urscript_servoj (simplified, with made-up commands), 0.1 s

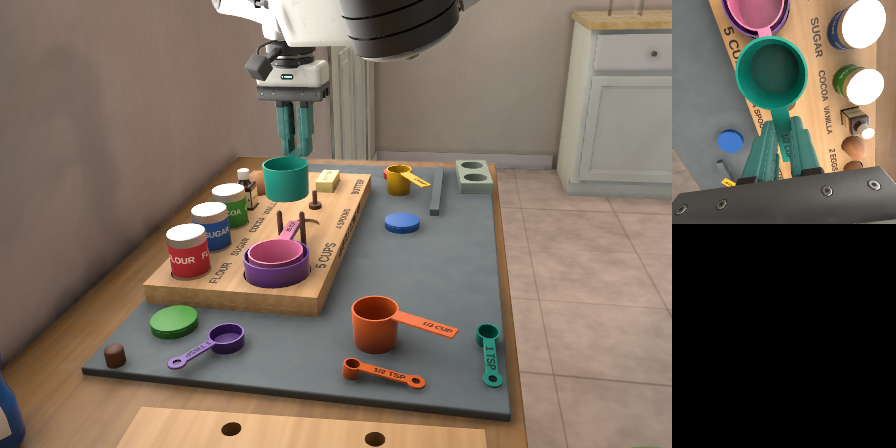R joints -54 71 94 106 -70 -91 41, 745 -20 175, 0 0 -100, 100 -5 0, 17. Torso joints 527. Base. Camera 502 810 436, 20 -89 -41, -98 -20 -4
servoj([-0.9371, 1.2337, 1.6411, 1.8460, -1.2281, -1.5932, 0.7071])
rq_move(209)
set_torso([0.527])
set_base([0.000, 0.000, 0.0000])

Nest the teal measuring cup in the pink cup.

servoj([-1.0617, 1.2253, 1.6693, 1.8343, -1.2130, -1.5662, 0.7986])
rq_move(217)
set_base([0.000, 0.000, 0.0001])
